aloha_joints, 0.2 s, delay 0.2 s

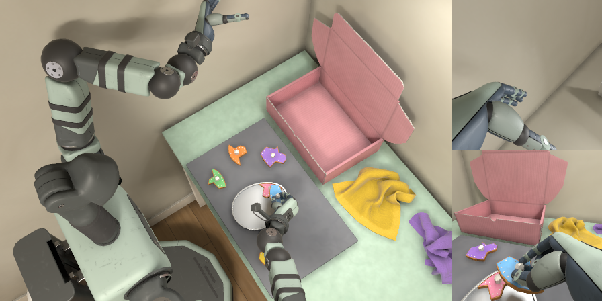R joints 87 44 56 115 -4 35 -27, 499 -47 101, 11 72 -69, 99 -15 0, 4, tips 13 26 104, 13 49 106, 6 36 59, -8 34 52. L joints 165 23 44 109 74 39 98, 565 245 646, 97 -19 15, -18 -98 -6, 81, tips 13 10 103, 18 -89 104, 3 -89 105, -11 -90 102. Torso joints 767. Camera 205 -411 1473, 16 39 -91, 85 -52 -8
[2.874, 0.401, 0.764, 1.904, 1.290, 0.689, 1.707, 1.00, 0.013, 0.010, 0.103, 0.018, -0.089, 0.104, 0.003, -0.089, 0.105, -0.011, -0.090, 0.102, 1.519, 0.774, 0.973, 2.013, -0.064, 0.616, -0.477, 0.06, 0.013, 0.026, 0.104, 0.013, 0.049, 0.106, 0.006, 0.036, 0.059, -0.008, 0.034, 0.052, 0.767]

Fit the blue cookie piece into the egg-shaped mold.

[2.873, 0.403, 0.763, 1.904, 1.288, 0.691, 1.706, 1.00, 0.013, 0.010, 0.103, 0.018, -0.089, 0.104, 0.003, -0.089, 0.105, -0.011, -0.090, 0.102, 1.434, 0.493, 0.796, 2.192, -0.516, 1.289, -0.538, 0.00, 0.013, 0.028, 0.103, 0.014, 0.046, 0.104, 0.006, 0.036, 0.060, -0.008, 0.034, 0.052, 0.767]
